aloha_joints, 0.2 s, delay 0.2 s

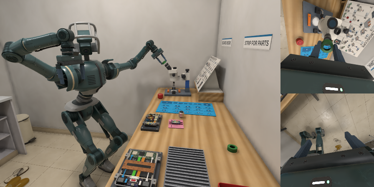R joints -2 126 28 106 -48 100 -150, 336 -343 332, 0 0 -100, 0 -100 0, 110. L joints 133 93 -92 99 -104 98 -67, 394 577 320, 55 24 -80, 74 31 60, 38. Torso joints 263. Base. Camera 1073 -823 484, -54 79 -29, 83 55 -5
[2.323, 1.621, -1.610, 1.730, -1.807, 1.709, -1.162, 0.35, -0.035, 2.195, 0.485, 1.852, -0.839, 1.743, -2.625, 1.00, 0.263, 0.000, 0.000, 0.000]

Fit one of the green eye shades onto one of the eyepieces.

[2.292, 1.625, -1.631, 1.714, -1.813, 1.649, -1.166, 0.00, -0.035, 2.196, 0.485, 1.852, -0.839, 1.743, -2.625, 1.00, 0.263, 0.000, 0.000, 0.000]
